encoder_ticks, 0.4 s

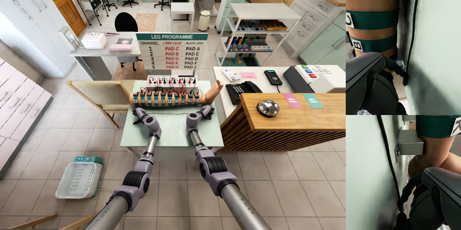R joints 38 -10 24 -91 -57 54, 660 -286 829, -1 -80 -60, 96 -17 21, 9, tips 16 29 109, 22 63 110, 5 44 74, -11 40 66, -27 38 60. L joints 26 -12 47 -81 -52 30, 634 275 836, 4 80 -60, -99 -3 -10, 58, tips 14 3 124, 25 -96 126, 5 -44 74, -11 -40 66, -27 -37 59. Torso joints 794. Base. Head 0 60. Camera 227 0 1571, 50 0 -87, 0 -100 0
2478,1939,2326,1016,1401,2661,9,16,29,109,22,63,110,5,44,74,-11,40,66,-27,38,60,2349,1915,2587,1122,1459,2388,58,14,3,124,25,-96,126,5,-44,74,-11,-40,66,-27,-37,59,794,0,0,2048,2049,2731

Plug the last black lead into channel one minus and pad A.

2479,1940,2314,1010,1402,2674,9,16,29,108,22,64,110,5,44,75,-12,41,65,-27,38,59,2348,1915,2588,1122,1459,2388,57,15,3,124,25,-95,125,5,-44,74,-12,-41,66,-27,-38,59,794,0,0,2048,2051,2731
